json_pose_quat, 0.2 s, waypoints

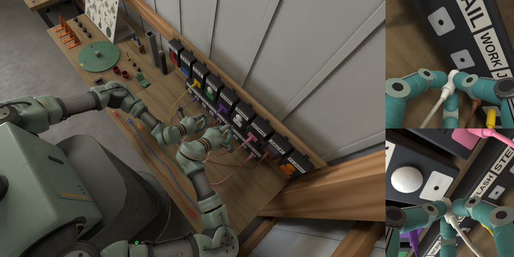R 633 -148 165, 91 -1 -41, -41 0 -91, 8, tips 0 -12 145, 11 4 145, -11 4 145. L 635 -1 46, 91 -1 -41, 41 0 91, 8, tips 0 13 144, 11 -5 145, -11 -5 144. Base. Camera 298 -285 894, 28 30 -91, 76 -65 2
{"right": {"position": [0.633, -0.148, 0.165], "rotation": [0.383, -0.591, 0.595, -0.386], "gripper": 0.008, "thumb": [0.000, -0.012, 0.145], "index": [0.011, 0.004, 0.145], "middle": [-0.011, 0.004, 0.145]}, "left": {"position": [0.635, -0.001, 0.046], "rotation": [0.387, 0.595, 0.592, 0.382], "gripper": 0.008, "thumb": [0.000, 0.013, 0.144], "index": [0.011, -0.005, 0.145], "middle": [-0.011, -0.005, 0.144]}, "base": [0.000, 0.000, 0.000]}

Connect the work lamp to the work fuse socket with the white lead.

{"right": {"position": [0.646, -0.148, 0.167], "rotation": [0.390, -0.587, 0.591, -0.392], "gripper": 0.026, "thumb": [0.000, 0.014, 0.127], "index": [-0.021, -0.015, 0.117], "middle": [0.020, -0.014, 0.118]}, "left": {"position": [0.648, -0.001, 0.047], "rotation": [0.379, 0.600, 0.596, 0.376], "gripper": 0.025, "thumb": [0.000, -0.014, 0.127], "index": [-0.021, 0.013, 0.116], "middle": [0.021, 0.013, 0.117]}}
